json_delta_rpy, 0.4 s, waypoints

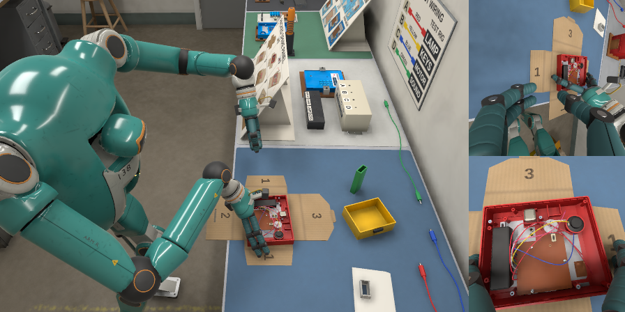R 499 -9 3, 52 4 -86, 12 -99 3, 126, tips 0 -99 129, 12 99 131, -12 100 130. L 453 189 115, 25 -53 -81, 10 -82 57, 32, tips 0 25 145, 12 -24 146, -12 -24 146. Base. Camera 534 -596 881, -13 69 -72, 99 15 -3

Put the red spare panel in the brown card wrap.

{"right": {"position": {"x": 0.7, "y": -32.3, "z": -5.0}, "rotation": {"roll": -0.9, "pitch": 0.2, "yaw": -0.1}, "thumb": {"thumb_x": 0.0, "thumb_y": 5.2, "thumb_z": 3.9}, "index": {"index_x": 0.0, "index_y": 0.7, "index_z": -0.1}, "middle": {"middle_x": 0.0, "middle_y": -1.0, "middle_z": 0.5}}, "left": {"position": {"x": 10.8, "y": -32.7, "z": -12.0}, "rotation": {"roll": 0.0, "pitch": 5.6, "yaw": 0.5}, "grip": 0.26, "thumb": {"thumb_x": 0.0, "thumb_y": 0.3, "thumb_z": 0.1}, "index": {"index_x": 0.0, "index_y": -0.3, "index_z": 0.1}, "middle": {"middle_x": 0.0, "middle_y": -0.4, "middle_z": 0.1}}}
